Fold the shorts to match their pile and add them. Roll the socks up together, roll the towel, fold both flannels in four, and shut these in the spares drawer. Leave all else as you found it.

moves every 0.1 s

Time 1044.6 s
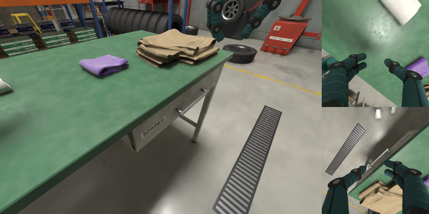C543 R537515319502600506400502498042t500470645i512529647m488529646e580418270 L413515297503600502495498600040t500530646i512472647m488472646e369437237 E500543

B492508481
B496504491
hold
hold
hold
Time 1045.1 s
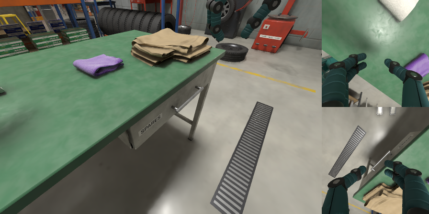C543 R537515319502600506400502498042t500470645i512529647m488529646e580418270 L413515297503600502495498600040t500530646i512472647m488472646e369437237 E500543

hold
hold
R504504498501502503500i500501500
R508509497502504507500
R510511496503504509500
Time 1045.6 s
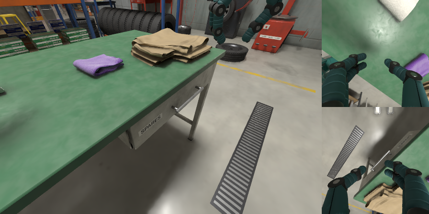C543 R539517318497600508400497501042t500470645i512529647m488529646e584418269 L413515297503600502495498600040t500530646i512472647m488472646e369437237 E500543

R509512496503504509500
R508513496503505510500
R508515497503505511500
R508516498503506511500
R508517498503506512500
